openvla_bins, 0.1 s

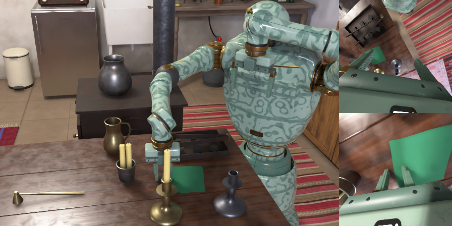R -21 213 1242, 1 89 46, 100 -3 2, 33. L 262 -77 1189, -2 89 46, 83 27 -48, 110. Camera 776, 2 -89 -46

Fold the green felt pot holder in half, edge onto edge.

129 128 128 128 128 129 69 128 128 128 128 128 128 255
